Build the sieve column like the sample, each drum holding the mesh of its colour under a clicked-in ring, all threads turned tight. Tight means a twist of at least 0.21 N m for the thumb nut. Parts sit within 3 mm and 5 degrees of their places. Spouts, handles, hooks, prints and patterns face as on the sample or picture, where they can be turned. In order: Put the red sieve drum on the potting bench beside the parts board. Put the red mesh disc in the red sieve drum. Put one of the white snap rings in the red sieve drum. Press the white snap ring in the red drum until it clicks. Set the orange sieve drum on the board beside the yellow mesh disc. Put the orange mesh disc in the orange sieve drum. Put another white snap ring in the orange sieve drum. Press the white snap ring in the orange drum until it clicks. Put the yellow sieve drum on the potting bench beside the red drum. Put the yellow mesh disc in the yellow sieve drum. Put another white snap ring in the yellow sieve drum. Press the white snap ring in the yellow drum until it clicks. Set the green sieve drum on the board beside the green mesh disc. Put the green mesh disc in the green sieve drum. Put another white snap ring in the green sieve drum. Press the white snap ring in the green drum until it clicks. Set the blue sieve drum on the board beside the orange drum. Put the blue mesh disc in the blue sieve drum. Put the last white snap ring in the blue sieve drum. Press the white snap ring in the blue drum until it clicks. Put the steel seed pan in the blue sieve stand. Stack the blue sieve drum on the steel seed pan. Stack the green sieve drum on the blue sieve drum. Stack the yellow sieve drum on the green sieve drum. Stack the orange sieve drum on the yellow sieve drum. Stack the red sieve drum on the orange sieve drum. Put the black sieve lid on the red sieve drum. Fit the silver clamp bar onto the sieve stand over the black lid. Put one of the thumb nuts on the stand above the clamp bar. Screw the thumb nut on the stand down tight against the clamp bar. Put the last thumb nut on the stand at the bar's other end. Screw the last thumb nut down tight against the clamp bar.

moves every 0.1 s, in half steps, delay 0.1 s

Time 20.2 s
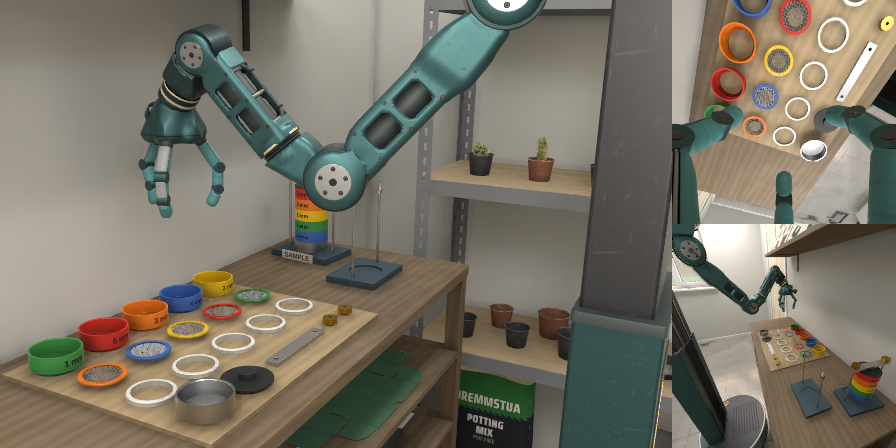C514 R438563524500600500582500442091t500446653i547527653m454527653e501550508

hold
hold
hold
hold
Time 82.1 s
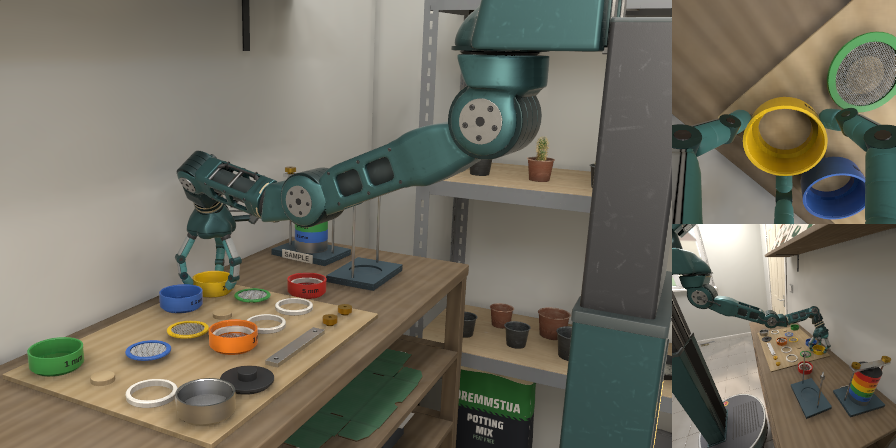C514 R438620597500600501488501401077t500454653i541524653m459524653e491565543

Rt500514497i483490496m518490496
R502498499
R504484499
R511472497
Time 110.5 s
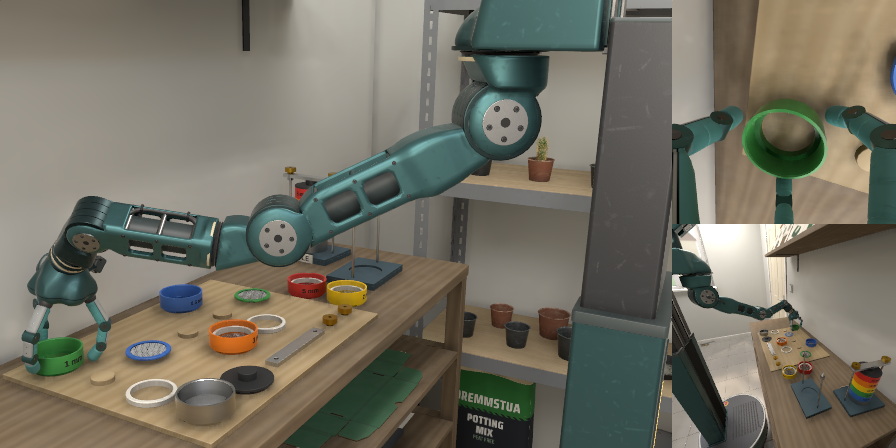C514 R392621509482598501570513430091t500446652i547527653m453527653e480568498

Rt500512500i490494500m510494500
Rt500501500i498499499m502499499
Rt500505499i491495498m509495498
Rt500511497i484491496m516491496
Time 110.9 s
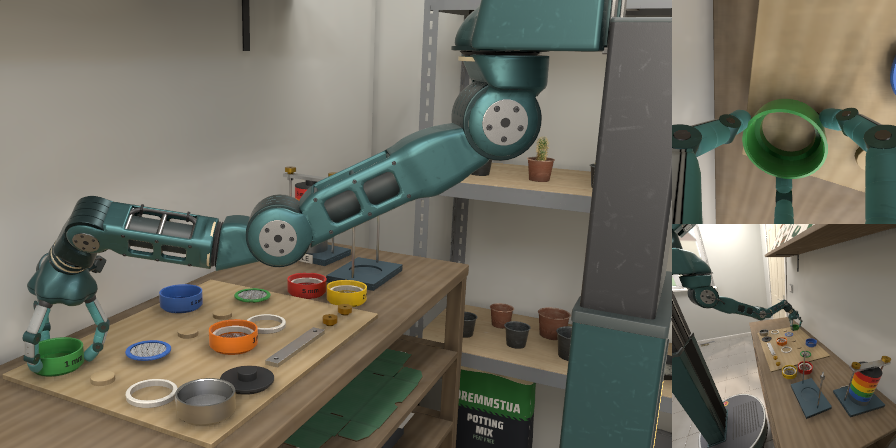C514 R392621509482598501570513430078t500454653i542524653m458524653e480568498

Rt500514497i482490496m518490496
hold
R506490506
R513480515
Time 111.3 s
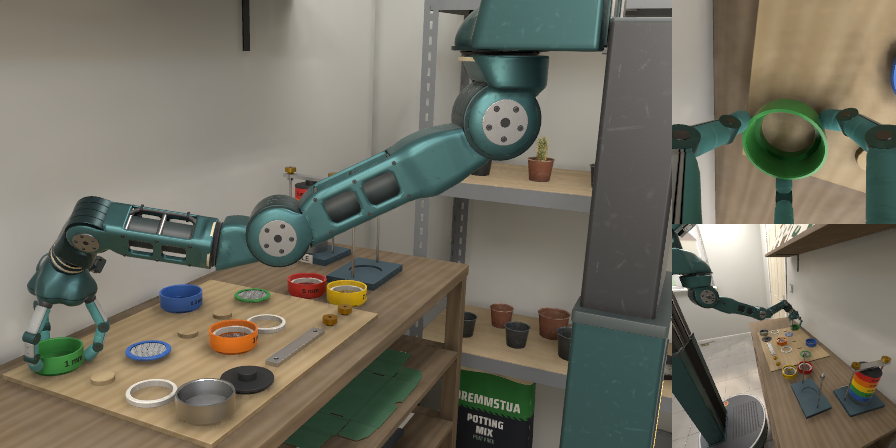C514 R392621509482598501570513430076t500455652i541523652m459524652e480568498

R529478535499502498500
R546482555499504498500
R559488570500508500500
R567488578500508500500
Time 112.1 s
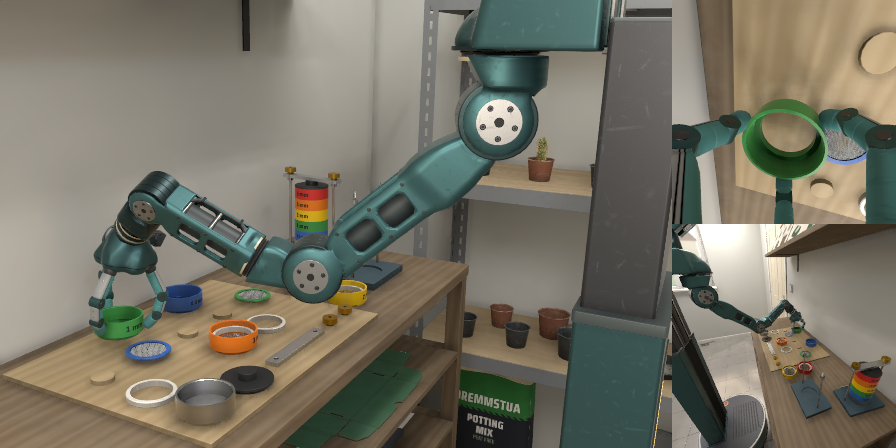C514 R412615532482598502564513424076t500455652i541523652m459524652e494587509

R586498562499512498500
R589500559500512500500
R590500556502512499500
R592502556501512498500
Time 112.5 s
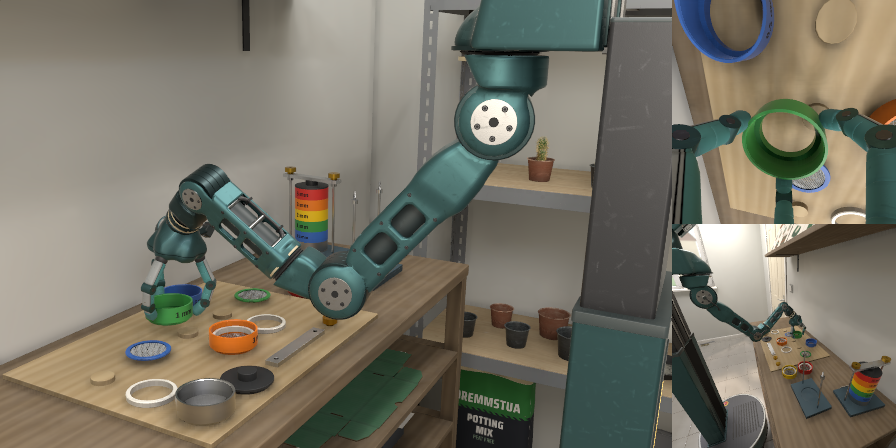C514 R431614545482598503557513419076t500455652i541523652m459524652e505595514

R592502556499514498500
R592502554499514498500
R592502556499512498500
R592502554500510500500
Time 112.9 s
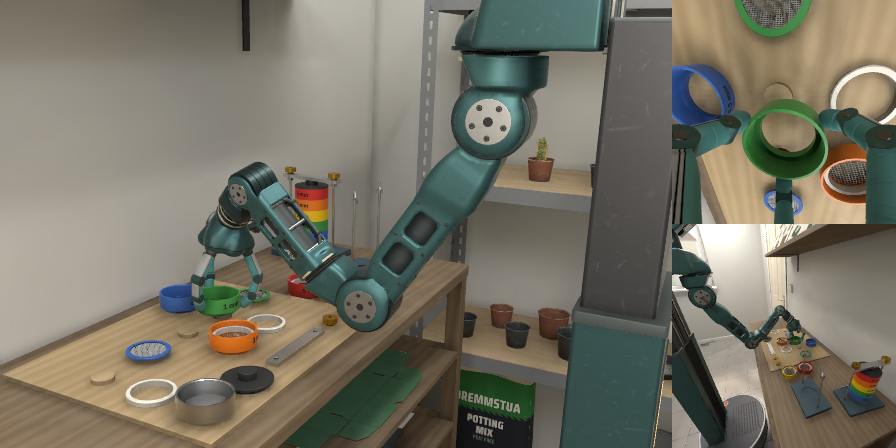C514 R450614557483598505549513414076t500455652i541523652m459524652e516601518

R592502554500510500500
R592502554501510498500
R584504550501508498500
R574506542
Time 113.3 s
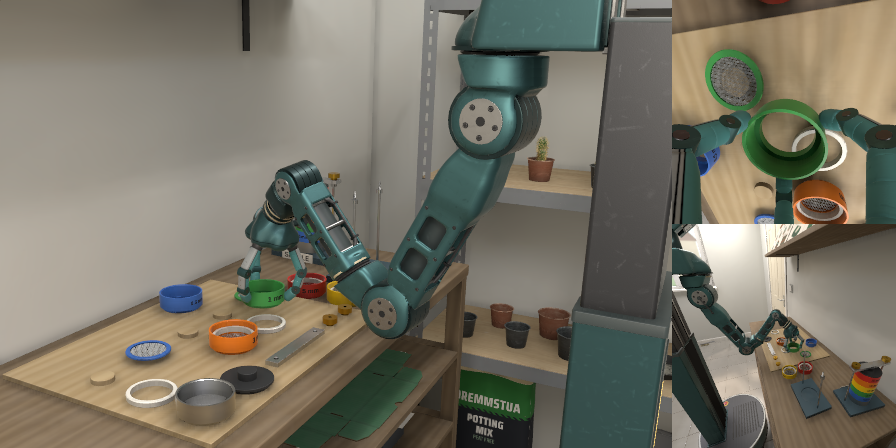C514 R470615568484598506542513410076t500455652i541523652m459524652e526605521

R550516529500502500500
R528524517500502500500
R511528507
R502524501
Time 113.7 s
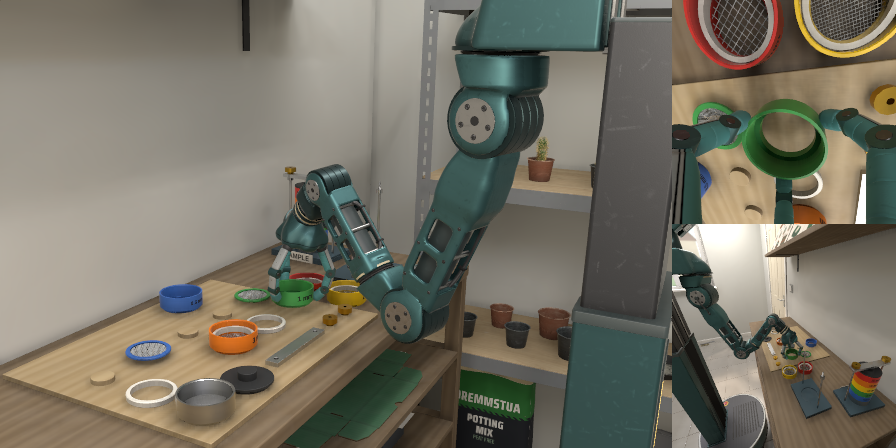C514 R481618574484598507540513409076t500455652i541523652m459524652e534608521

R500514500
hold
R500500500
hold
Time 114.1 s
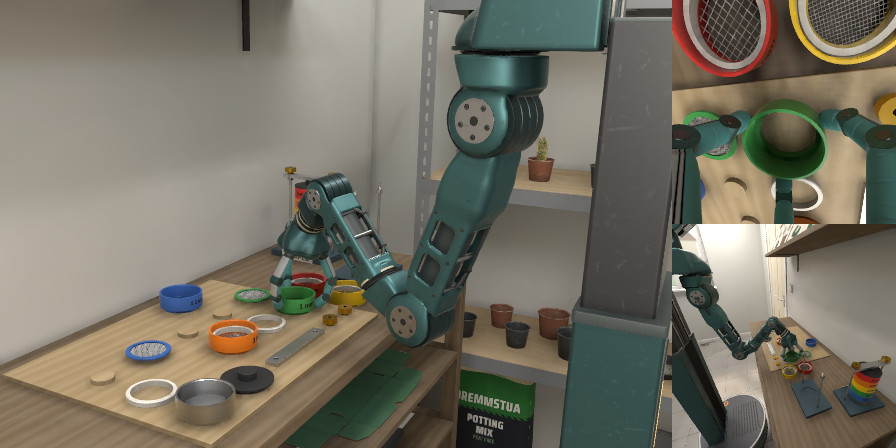C514 R482621575484598507540513409076t500455652i541523652m459524652e535608520

Rt500509499i487493498m513493498
Rt500503500i495498500m505498500
Rt500499500i501500500m499500500
Rt500499500i501501500m499501500
Rt500498500i502501500m499501500
Rt500498500i502501500m498501500
Rt500493500i505503500m495503500
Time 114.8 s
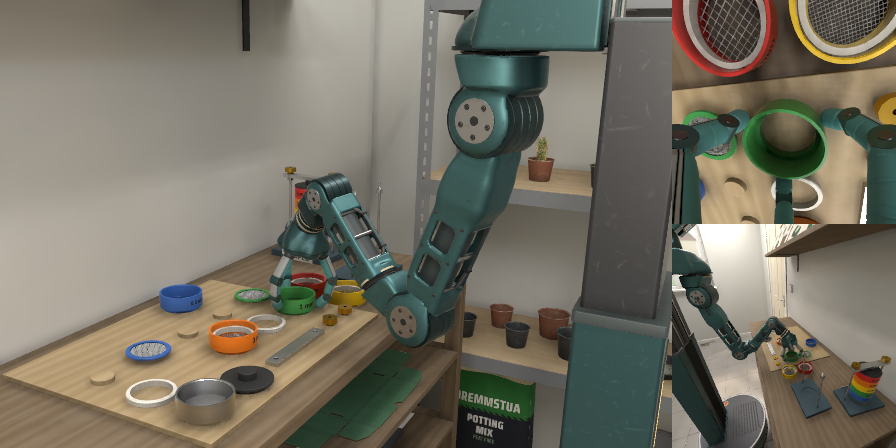C514 R482621575484598507540513409081t500453653i543525653m457525653e535608520

hold
Ri503502500m497502500
hold
R500498500
R498484501
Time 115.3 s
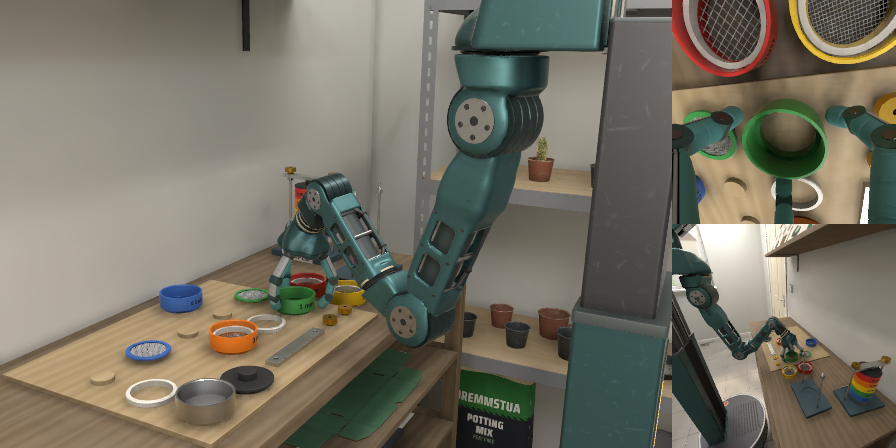C514 R482621575484598507540513409092t500446652i547527653m453527653e535608520

R494466502
R484450509499496496500
R467448516498490492500
R444468529496484487500
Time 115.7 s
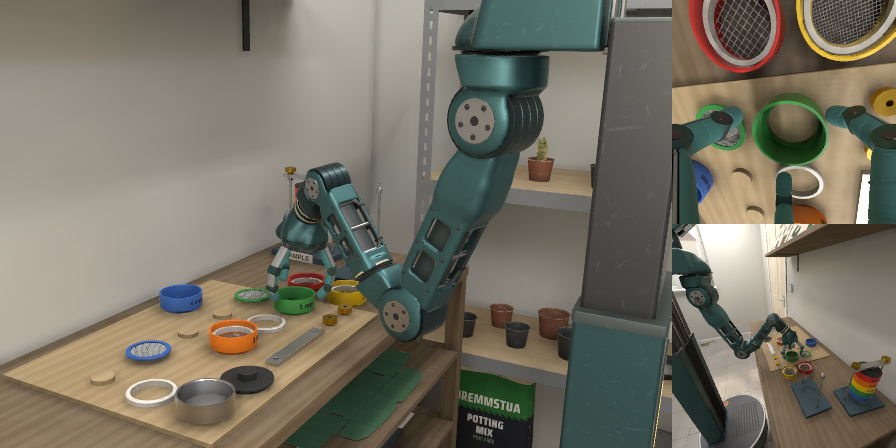C514 R480615575485599507541513410092t500446652i547527653m453527653e531606523

R426494539495478483500
R420512541494478481500
R428522537495480485500
R449528526497486490500
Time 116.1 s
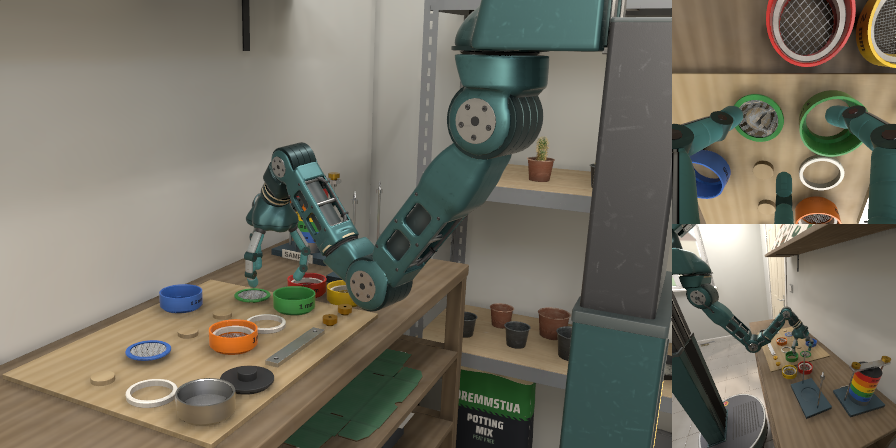C514 R467612583496600502554504416092t500446652i547527653m453527653e518597533

R473528514
R489520505
hold
hold
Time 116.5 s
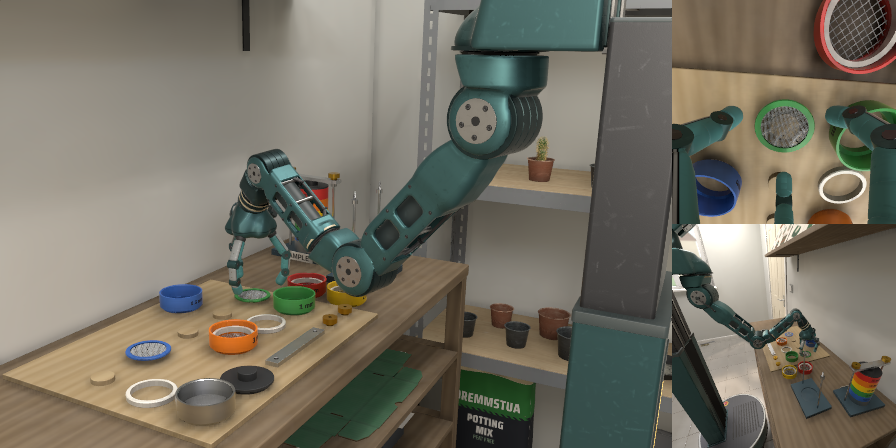C514 R460617586501600500559500419092t500446652i547527653m453527653e513593536

hold
R502514499t500503500i498499500m502499500
R502526499i497498500m503498500
R502532499t500507499i491495499m509495499
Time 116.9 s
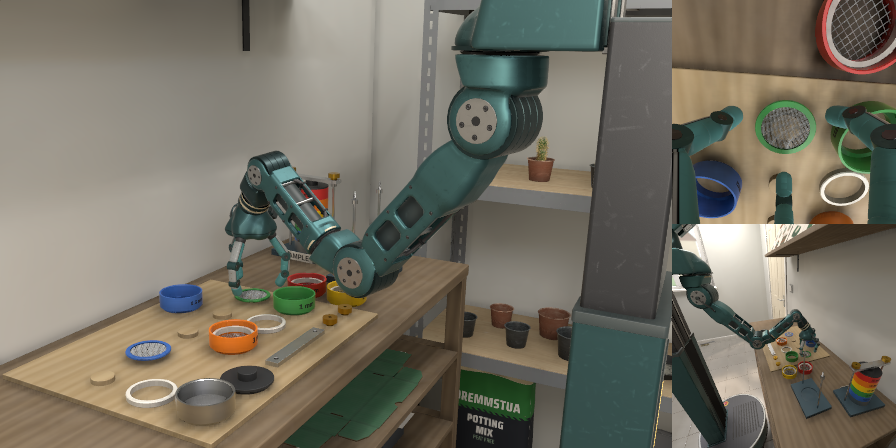C514 R460618586500600500559500419091t500446652i547527653m453527653e514594535

R500530500t500501500i499499500m501499500
R500520500
Rm497501500
Ri501501500
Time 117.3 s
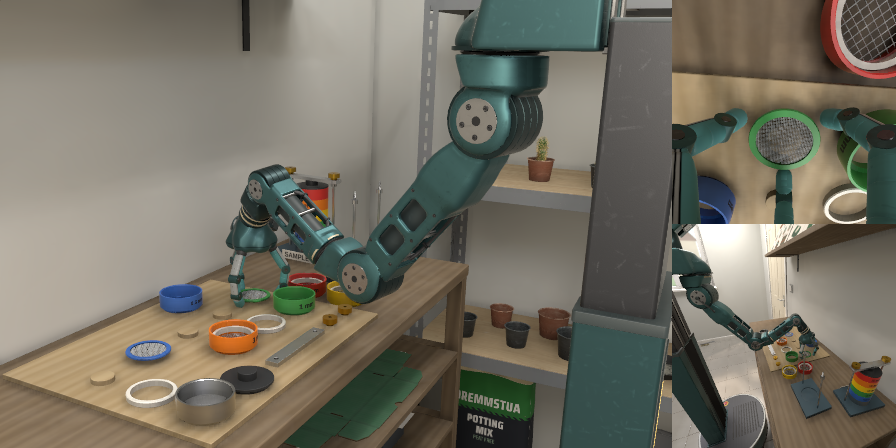C514 R460624586500600500559500419082t500450652i543525652m458525652e516596534

hold
Rt500503500i498499500m502499500
Rt500508500i493496500m507496500
Rt500512500i490494500m510494500
Rt500512500i490494500m510494500
Rt500511500i490494500m510494500
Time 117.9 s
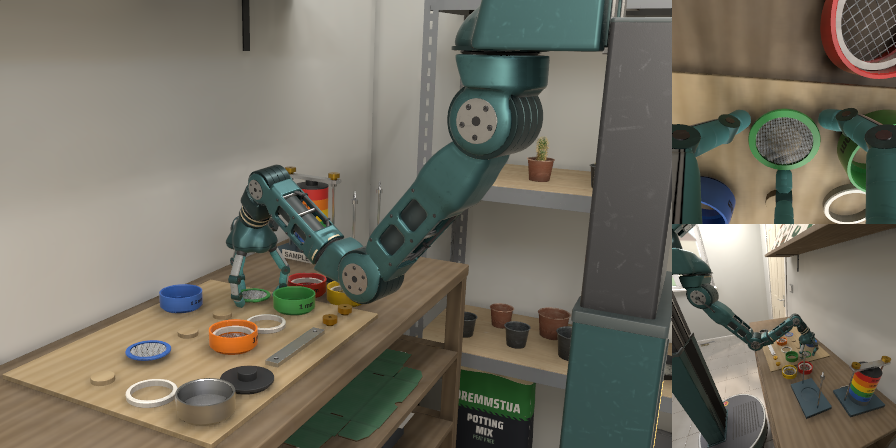C514 R460624586500600500559500419073t500456653i539523652m461522652e516596534

Rt500502499i497498499m504498499
Rt500506498i491495498m509495498
Rt500510497i486492496m515492496
R500498500t500512497i485492496
R502484499
R506468498
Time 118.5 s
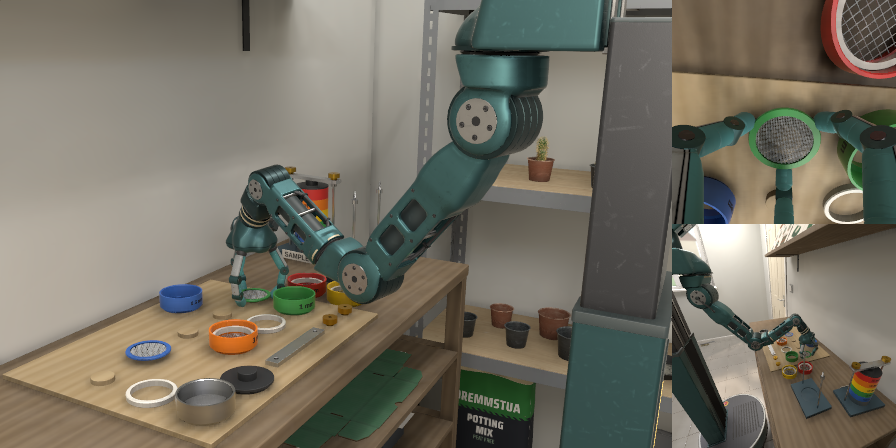C514 R460624586500600500559500419067t500459653i536521652m463521652e516596534

R518450490500510500500
R532444482500520500500
R547456475500530500500
R558478470499534498500
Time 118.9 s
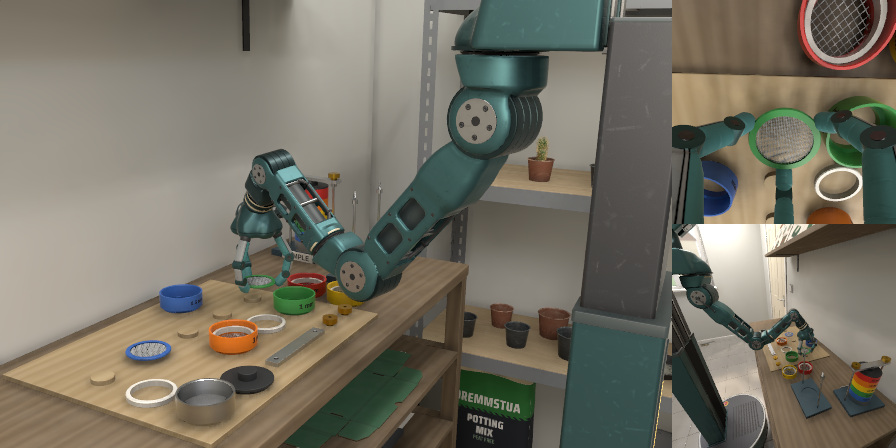C514 R464615584500600500553501415067t500459652i536521652m463521652e515595534

R563492466498534499500
R563500466498532499500
R555502473499522498500
R542502479499512498500
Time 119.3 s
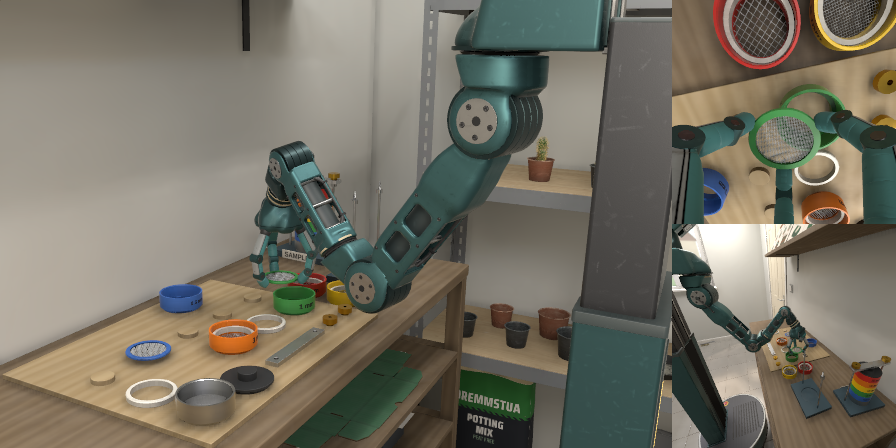C514 R476612578499600500532500405067t500459652i536521652m463521652e519599530

R521500487
R507500496
hold
hold
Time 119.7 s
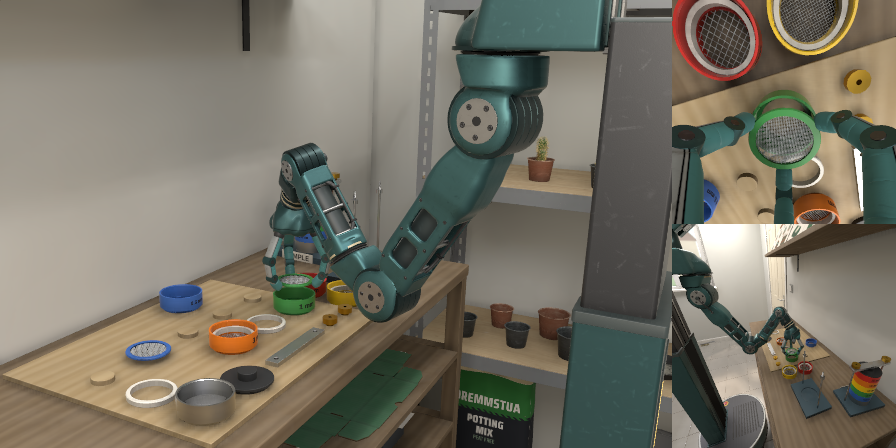C514 R482612575500600500527500404067t500459652i536521652m463521652e522601528

R500510500
R499518498
R499520498
R499518498
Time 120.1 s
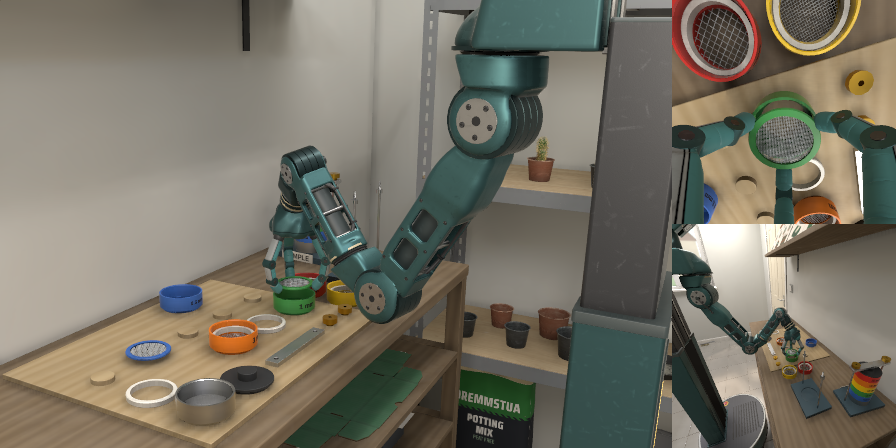C514 R482614575500600500527499404067t500459652i536521652m463521652e523602528

R500512500
hold
hold
hold
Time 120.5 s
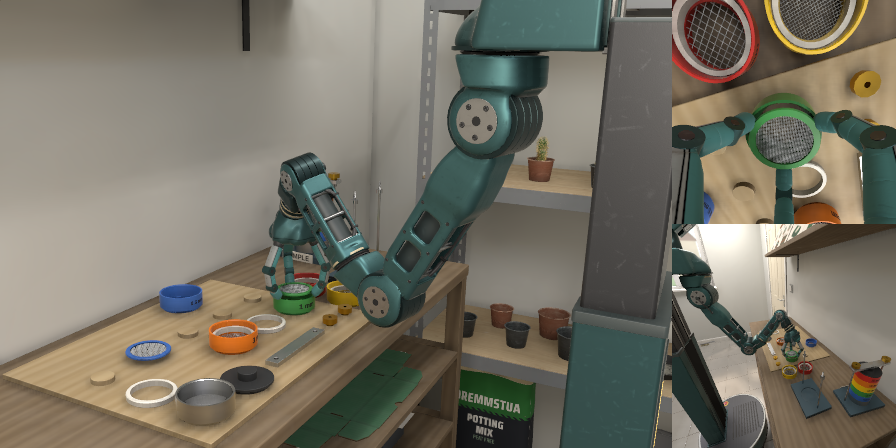C514 R481616575500600500527500404067t500459652i536521652m463521652e524603527

hold
Rt500506499i493496499m507495499
Rt500501500i499500500m501500500
Rt500499500i501500500m499500500
Rt500498500i501501500m499501500
Rt500498500i502501500m498501500
Rt500497500i502501500m498501500
Rt500494500i505503500m495503500
Rm496502500
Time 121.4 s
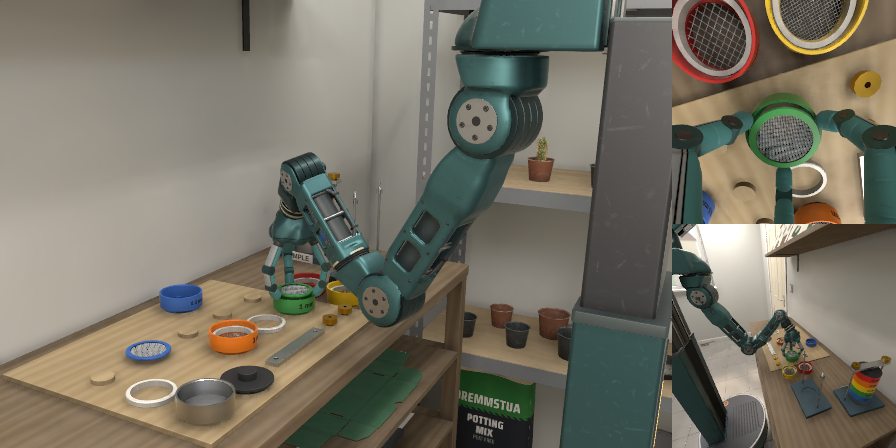C514 R481616575500600500527500404073t500456653i539522653m461523653e524603527

hold
hold
R497496497
R493488490
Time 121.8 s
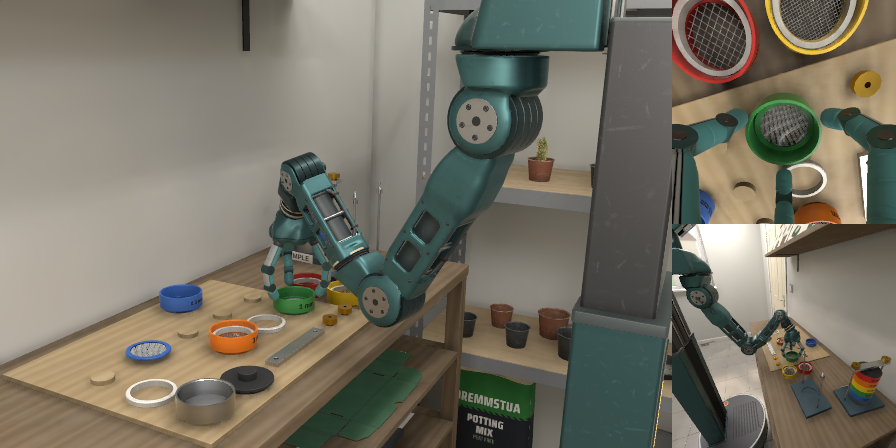C514 R481616575500600500527500404082t500451653i543525653m457525653e524603527

R482484476500502500500
R471482461500506500500
R462486451500512500500
R460492450500516500500
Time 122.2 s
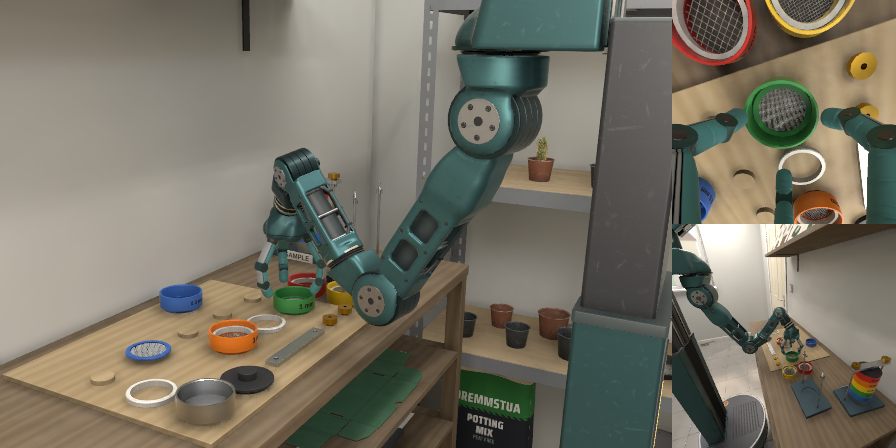C514 R478613570500600500525500403082t500451653i543525653m457525653e521602525

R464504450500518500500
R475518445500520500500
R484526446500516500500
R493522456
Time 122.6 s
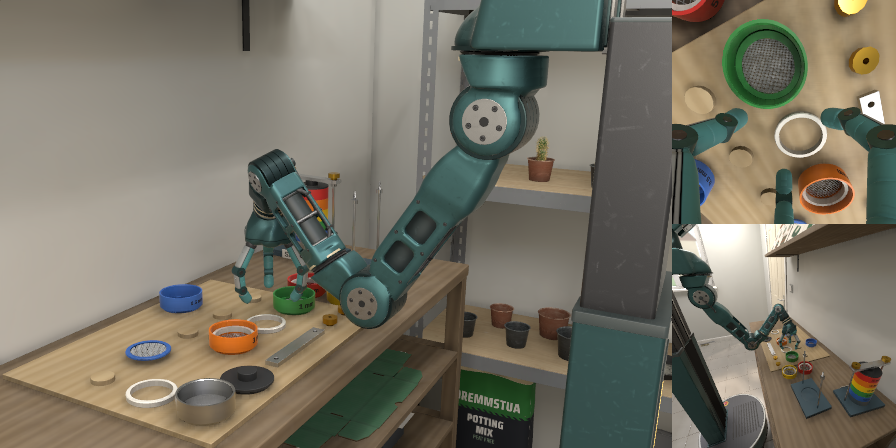C514 R471614559500600500512500401082t500451653i543525653m457525653e516601520

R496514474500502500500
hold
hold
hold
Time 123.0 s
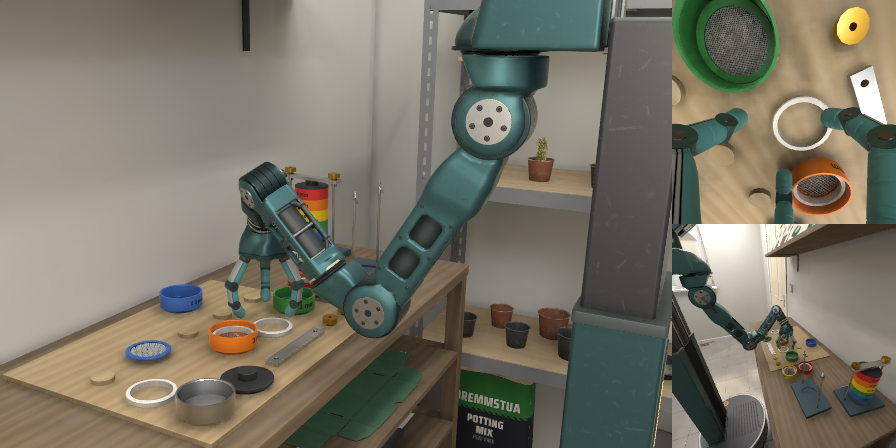C514 R469617553500600500509500400082t500451653i543525653m457525653e518603516

hold
R505490494500494500500
R509482489500486500500
R510482486500476500500
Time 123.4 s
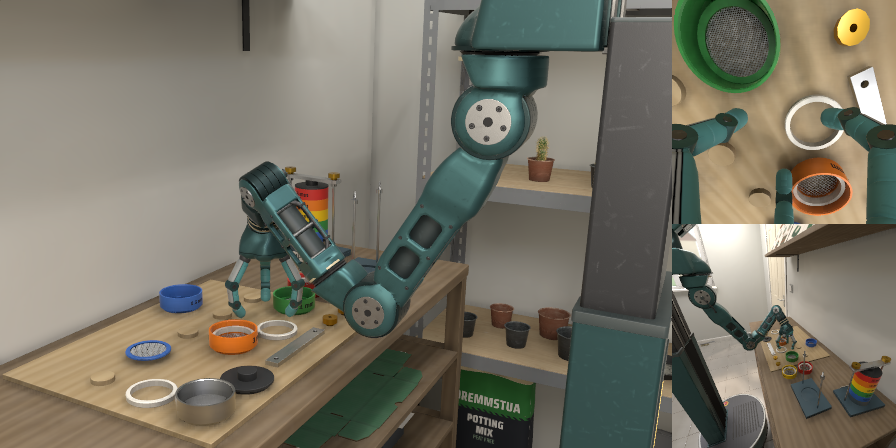C514 R470617553500600500510500401082t500451653i543525653m457525653e518603516

R509484489500468500500
R508486491500464500500
R508488493500464500500
R508490491498464501500
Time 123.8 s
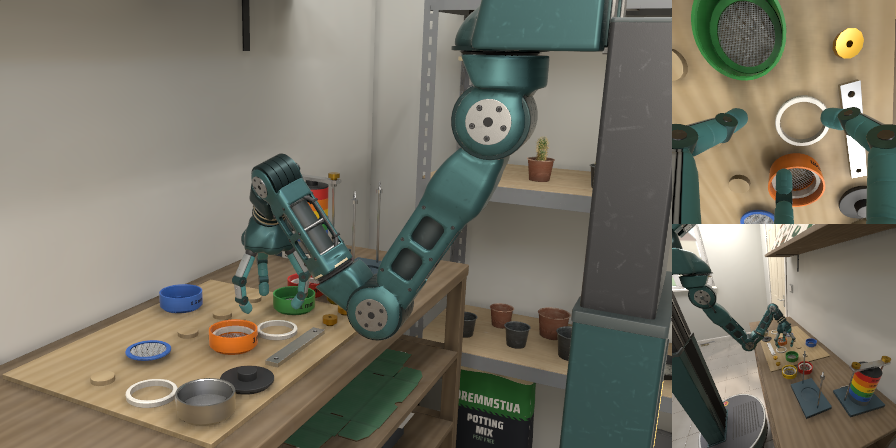C514 R472613550500600501531501405082t500451653i543525653m457525653e519603516

R510490491498462501500
R509494489500462500500
R509498489500464500500
R509508489500466500500
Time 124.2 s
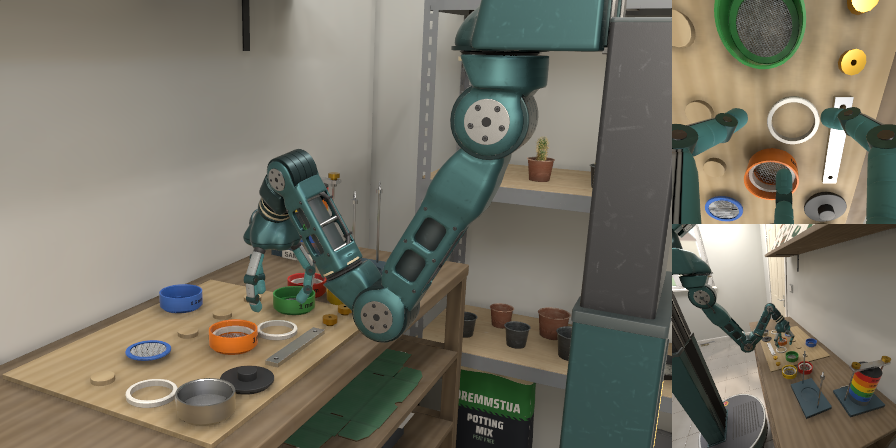C514 R473611548500600500555500417082t500451653i543525653m457525653e522604516

R509518489500470500500
R506528494500482500500
R505532496
R501522498
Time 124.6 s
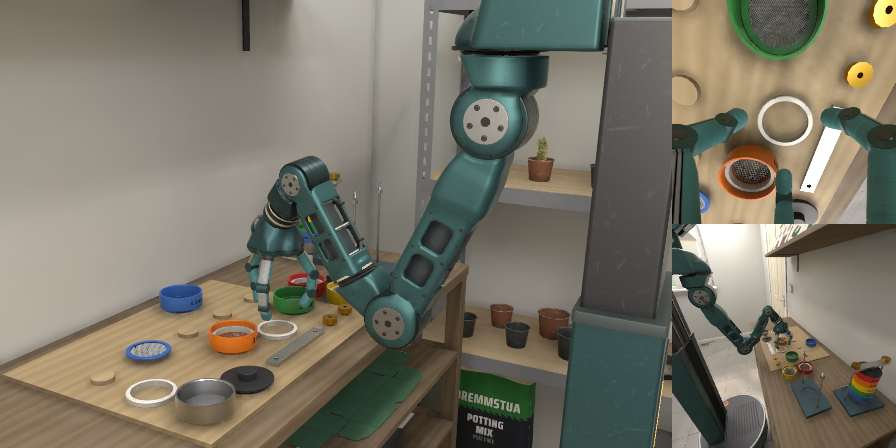C514 R475614546500600500571500430082t500451653i543525653m457525653e527607515

hold
hold
hold
R500510500
R500522500500498500500
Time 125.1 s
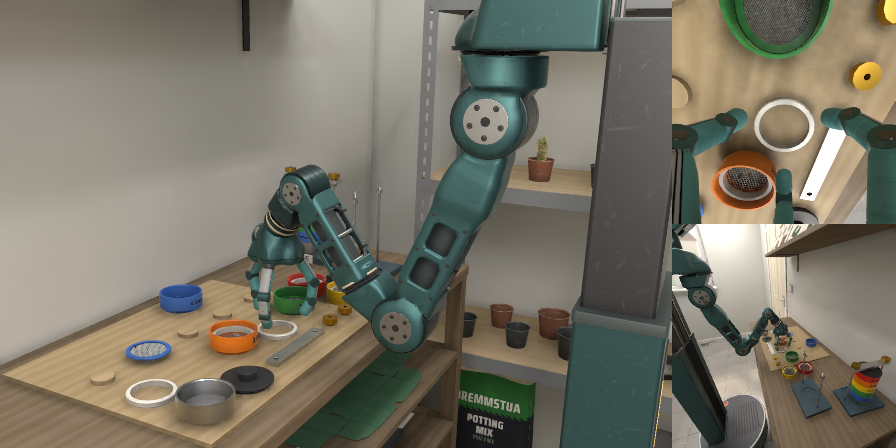C514 R475617546500600500571500430082t500451653i543525653m457525653e529608514

R500528500
R500528500
R500524500
R500516500
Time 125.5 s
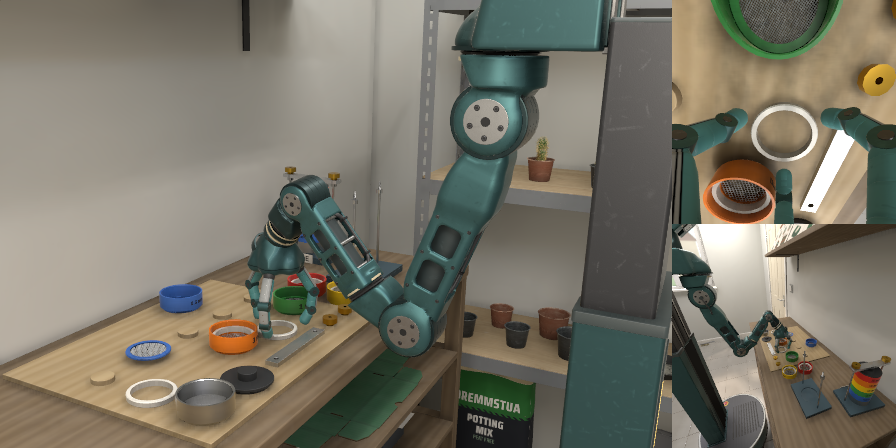C514 R475622546500600500572500430082t500451653i543525653m457525653e532609512

R500508500
hold
hold
Rt500506500i495497500m505497500
Rt500511500i490494500m510494500
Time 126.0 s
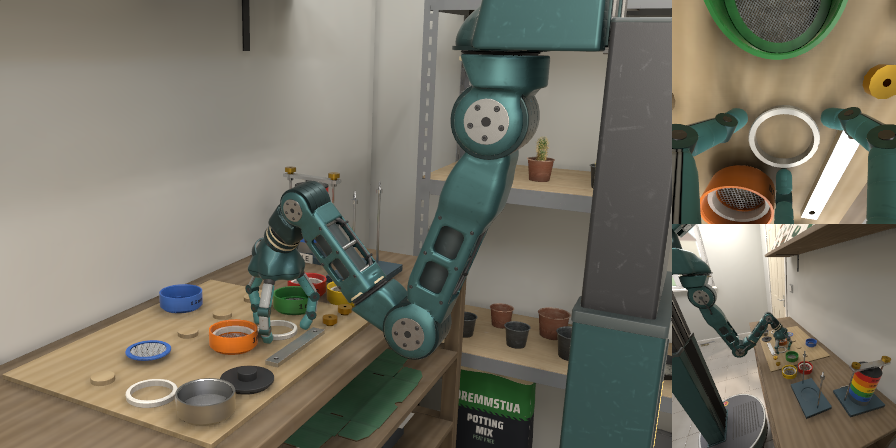C514 R475624546500600500572500430082t500451653i543525652m457525652e533609512

Rt500512500
Rt500512500i490494500m510494500
Rt500501500i498499500m502499500
Rt500504498i494497498m506496498
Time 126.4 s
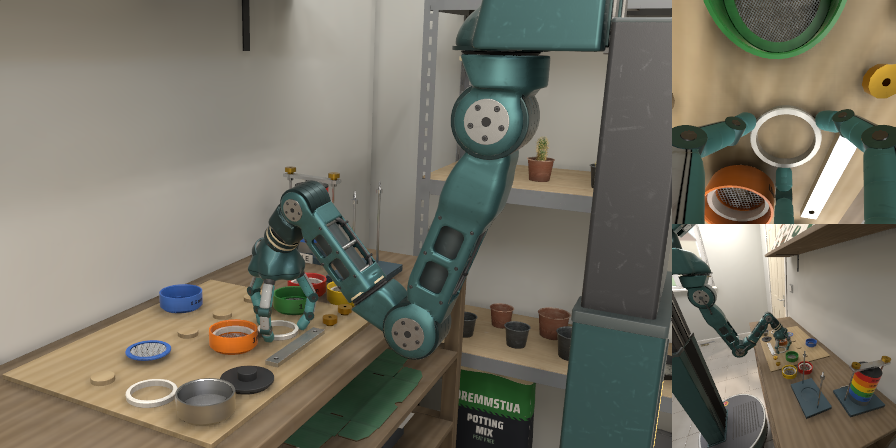C514 R475624546500600500572500430068t500461653i538522653m462522653e533609512

Rt500505498i492496498m508496498
Rt500507498i491495498m509495498
R498496501
R499484502
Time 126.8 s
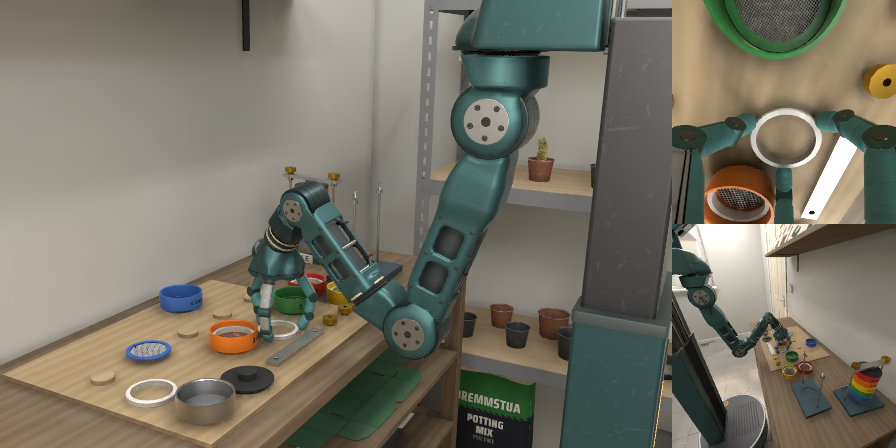C514 R475624546500600500572500430068t500461652i537522652m462522652e533609512

R501464510500504500500
R505448524500512500500
R510448539500520500500
R512462553499528498500
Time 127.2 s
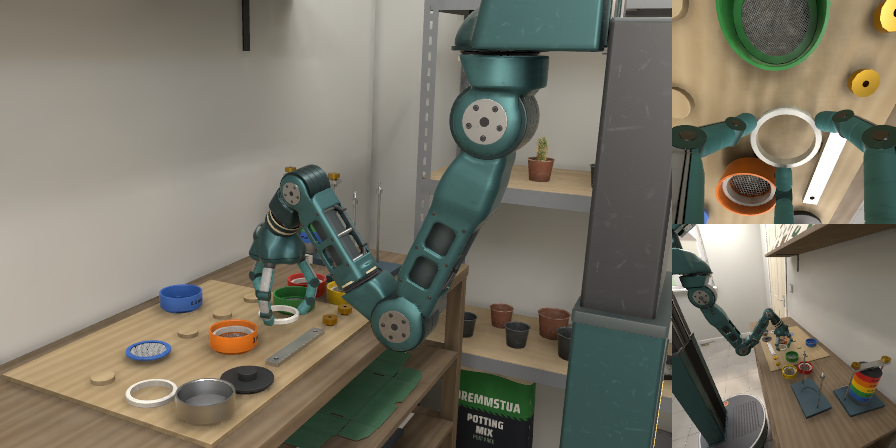C514 R476616549500600500568500427067t500461652i537521652m462522652e529608514

R513478563499532498500
R514490567500534500500
R516498566500532500500
R516500568500530500500
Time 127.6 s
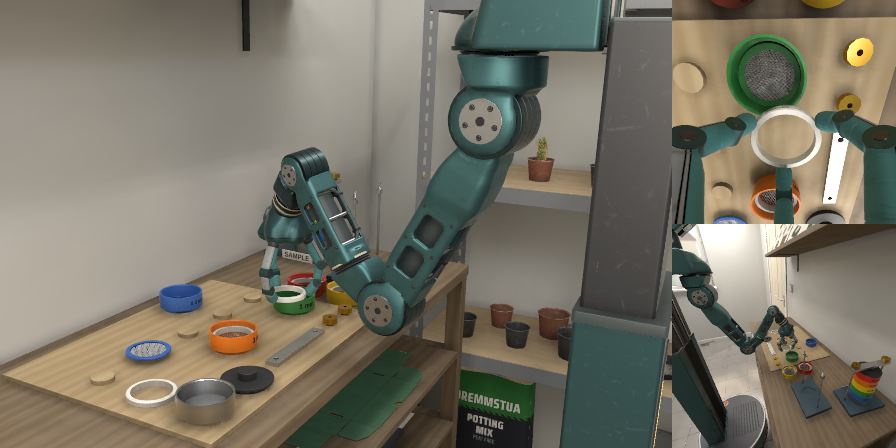C514 R479612562500600499549499413067t500461652i537521652m462522652e524604522

R515500562502524499500
R511500549502514499500
R505500530
R502500512
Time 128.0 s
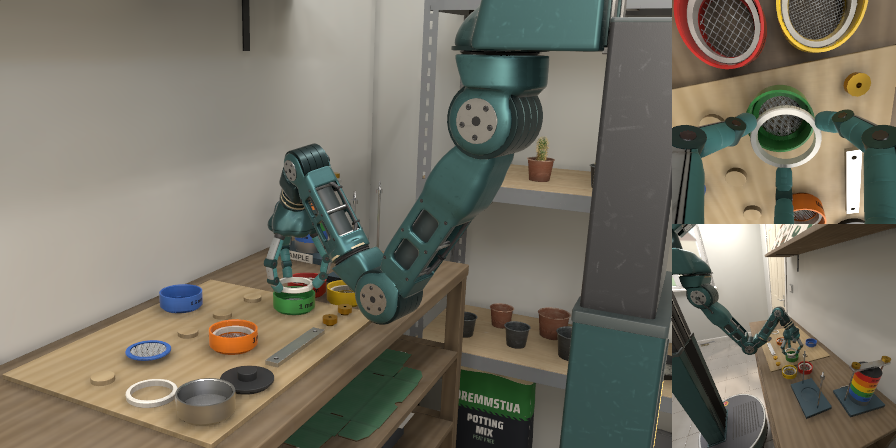C514 R482612574500600499536499407067t500461652i537521652m462522652e523602528

hold
hold
R499508502
R497516505
R497520505
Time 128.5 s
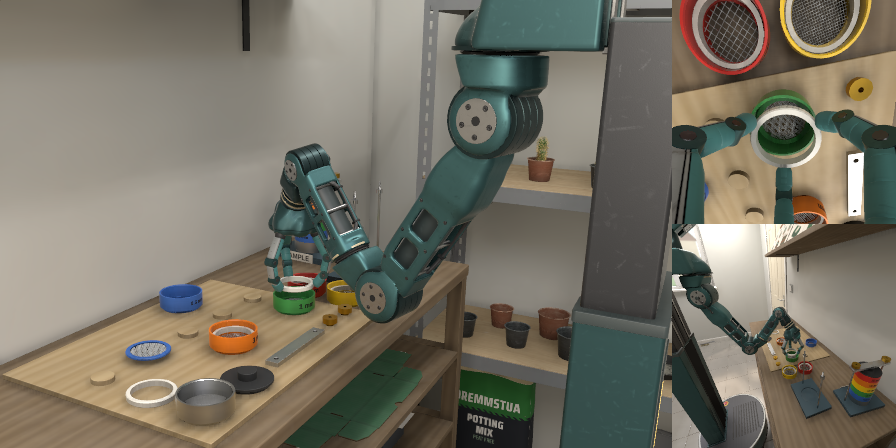C514 R482613575500600500536500407067t500461652i537521652m462522652e523602528

R498520501
hold
R500504500
hold
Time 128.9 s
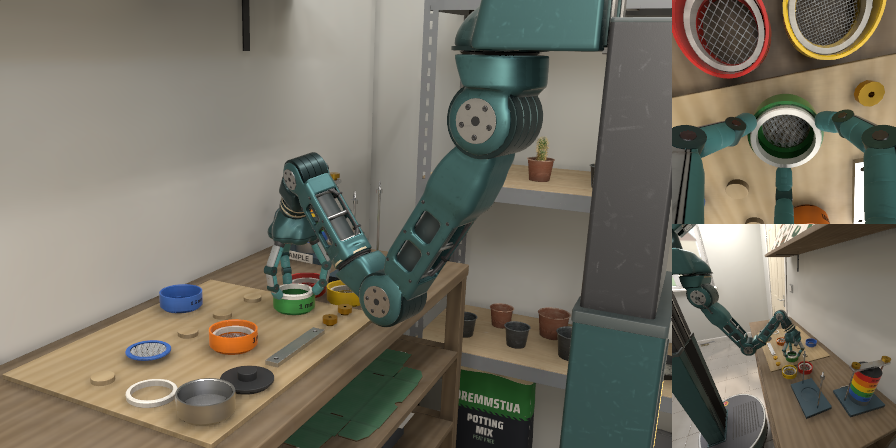C514 R481616575500600500536499407067t500461652i537521652m462522652e525603527

hold
Rt500505499i494497499m507497499
Rt500502500i498499500m502499500
Rt500499500i501500500m499500500
Rt500499500i501501500m499501500
Rt500498500i502501500m498501500
Rt500497500i502501500m498501500
Rt500495500i503502500m497502500
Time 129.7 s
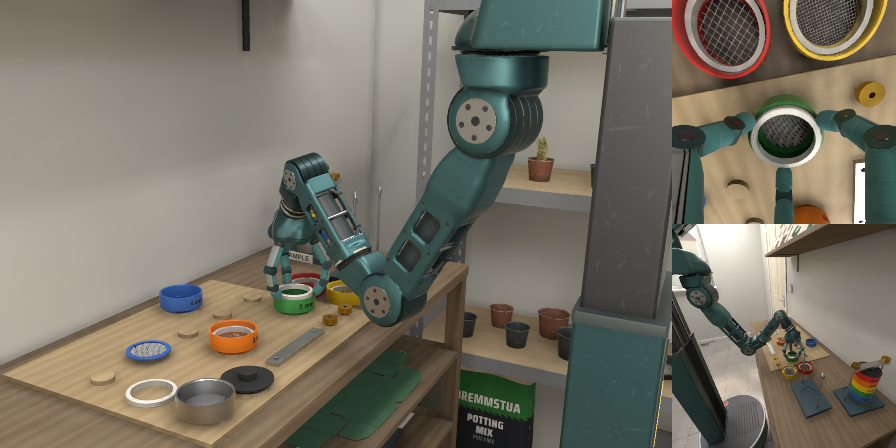C514 R481616575500600500536500407071t500459653i539522652m461523652e525603527

Rt500495500i502501500m498501500
Rt500496500m499500500
hold
hold
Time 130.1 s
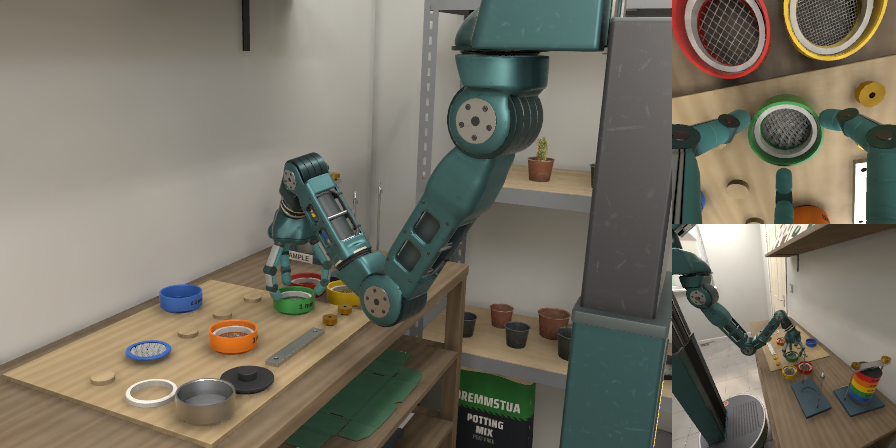C514 R481616575500600500536500407078t500453653i541524652m459524652e525603527

R500494500
R500490500
R500492500
hold
hold
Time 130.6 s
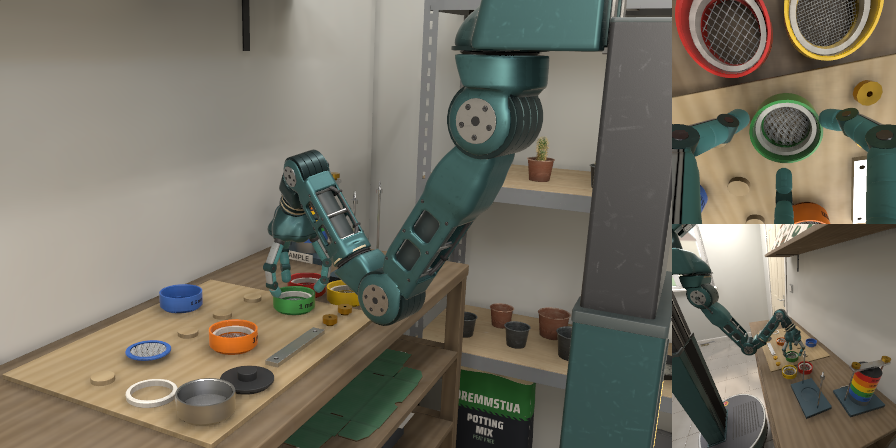C514 R481615575500600500536500407078t500453653i541524652m459524652e524602528

R500500500t500503500i498499500m502499500
R499500502t500509500i493496500m507496500
Rt500512500i490494500m510494500
R497500505t500512500i490494500m510494500
R498500507t500506500i490494500m510494500
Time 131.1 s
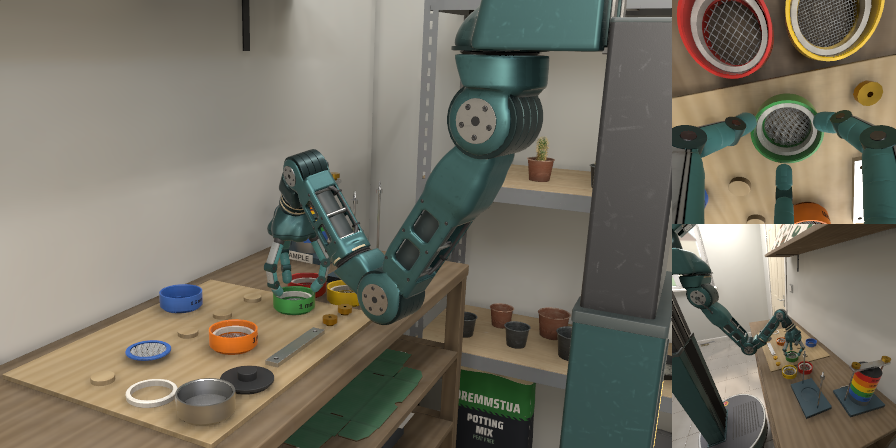C514 R481615576500600500536500407062t500462653i534520652m465520652e524602528

R498500507t500506500i496498500m504497500
R498500507i496498500m504498500
R496500507t500506498i494497498m506497498
R497500509t500517494i479488491m521488491
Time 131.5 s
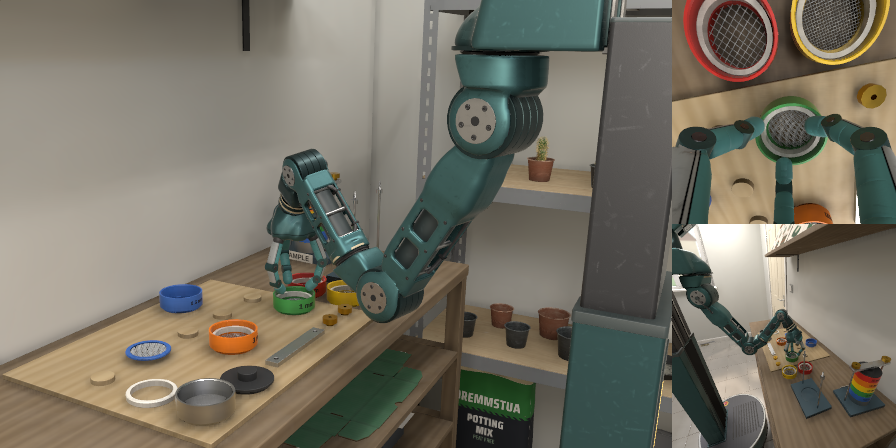C514 R481615577500600500536500407046t500470653i527516652m472516652e524602529

R497500511t500504499i496498499m504498499
R497500511500502500500t500496502i504502502m496502502
R497500509
R496500507
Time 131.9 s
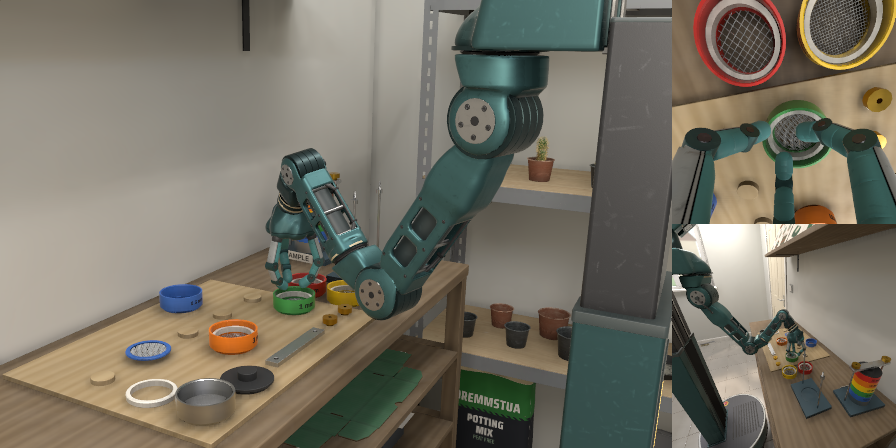C514 R480615579500600500536499407034t500474652i522512651m478513651e523601530

R498500507
R497500505
R497500505
R499500504
